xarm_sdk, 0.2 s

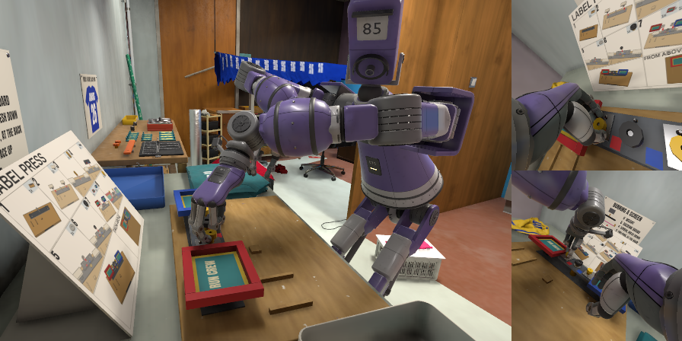R 486 -40 159, 29 11 -95, 96 -2 29, 36, tips 15 21 124, 24 72 126, 6 72 126, -10 40 66. L 696 93 97, 1 0 -100, -90 -43 -1, 23, tips 15 -25 124, 24 -65 125, 6 -63 126, -10 -40 66. Base. Camera 916 589 390, -53 -80 -29, -84 54 3
right.set_servo_cartesian([485.8, -40.2, 159.1, 162.9, -6.4, 90.9])
right.set_gripper_position(318)
right.move_thumb(15.0, 21.2, 123.9)
right.move_index(24.2, 71.9, 125.5)
right.move_middle(6.4, 72.4, 125.6)
right.move_ring(-10.0, 40.4, 66.1)
left.set_servo_cartesian([695.6, 93.0, 96.8, -179.5, -0.1, -64.8])
left.set_gripper_position(207)
left.move_thumb(14.7, -25.3, 124.5)
left.move_index(23.6, -64.8, 125.3)
left.move_middle(6.5, -62.6, 125.7)
left.move_ring(-10.0, -40.3, 65.7)
base.move(0.0, 0.0, 0.0)

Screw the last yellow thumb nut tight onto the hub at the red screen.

right.set_servo_cartesian([485.9, -40.2, 159.3, 162.9, -6.4, 90.9])
right.set_gripper_position(321)
right.move_thumb(15.3, 21.3, 124.0)
right.move_middle(6.4, 72.3, 125.6)
right.move_ring(-10.0, 40.4, 65.4)
left.set_servo_cartesian([695.1, 92.8, 95.5, -179.7, 0.0, -64.9])
left.set_gripper_position(177)
left.move_thumb(14.9, -24.1, 124.4)
left.move_index(23.6, -59.8, 125.3)
left.move_middle(6.5, -56.8, 125.7)
left.move_ring(-9.9, -40.3, 65.8)
base.move(0.2, 0.1, 0.0)
